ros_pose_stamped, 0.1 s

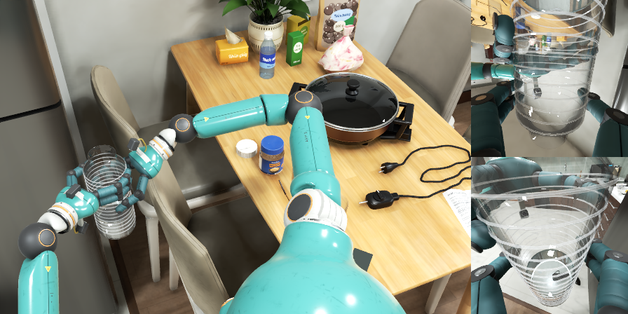R 543 -181 1050, 42 84 -34, 90 -44 1, 84, tips 0 -52 145, 12 48 147, -12 50 146. L 537 -187 1122, 0 -99 -10, 100 0 1, 84, tips 0 53 145, 12 -49 147, -12 -48 147. Camera -60 474 1955, 29 -67 -68, -92 -39 0
right_pose: {position: {x: 0.5426, y: -0.1808, z: 1.0499}, orientation: {x: -0.694, y: -0.436, z: -0.489, w: 0.300}}
right_gripper: {position: 0.0842}
right_thumb: {thumb_x: 0.0000, thumb_y: -0.0525, thumb_z: 0.1453}
right_index: {index_x: 0.0115, index_y: 0.0479, index_z: 0.1466}
right_middle: {middle_x: -0.0115, middle_y: 0.0498, middle_z: 0.1465}
left_pose: {position: {x: 0.5370, y: -0.1870, z: 1.1216}, orientation: {x: 0.529, y: 0.521, z: -0.471, w: 0.477}}
left_gripper: {position: 0.0842}
left_thumb: {thumb_x: 0.0000, thumb_y: 0.0529, thumb_z: 0.1453}
left_index: {index_x: 0.0115, index_y: -0.0486, index_z: 0.1467}
left_middle: {middle_x: -0.0115, middle_y: -0.0482, middle_z: 0.1467}

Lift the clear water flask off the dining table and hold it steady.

right_pose: {position: {x: 0.5426, y: -0.1823, z: 1.0509}, orientation: {x: -0.695, y: -0.434, z: -0.488, w: 0.300}}
right_gripper: {position: 0.0867}
right_thumb: {thumb_x: 0.0000, thumb_y: -0.0545, thumb_z: 0.1452}
right_index: {index_x: 0.0115, index_y: 0.0499, index_z: 0.1466}
right_middle: {middle_x: -0.0115, middle_y: 0.0518, middle_z: 0.1465}
left_pose: {position: {x: 0.5363, y: -0.1869, z: 1.1220}, orientation: {x: 0.528, y: 0.521, z: -0.471, w: 0.477}}
left_gripper: {position: 0.0695}
left_thumb: {thumb_x: 0.0000, thumb_y: 0.0239, thumb_z: 0.1425}
left_index: {index_x: 0.0115, index_y: -0.0236, index_z: 0.1437}
left_middle: {middle_x: -0.0115, middle_y: -0.0242, middle_z: 0.1437}
